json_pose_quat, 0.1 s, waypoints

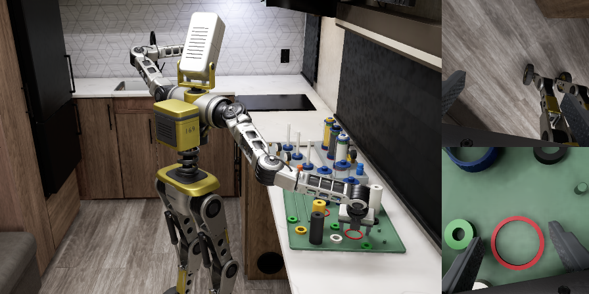R 169 -683 24, 42 23 -88, 48 -88 0, 74. L 359 395 296, 0 0 -100, 0 -100 0, 110. Base. Camera -1020 -1314 862, 62 69 -38, 74 -67 -1
{"right": {"position": [0.169, -0.683, 0.024], "rotation": [0.063, -0.939, -0.238, -0.242], "gripper": 0.074}, "left": {"position": [0.359, 0.395, 0.296], "rotation": [0.000, -1.000, 0.000, 0.000], "gripper": 0.110}, "base": [0.000, 0.000, 0.000]}

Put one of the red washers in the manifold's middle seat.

{"right": {"position": [0.169, -0.683, 0.019], "rotation": [0.062, -0.939, -0.238, -0.241]}}
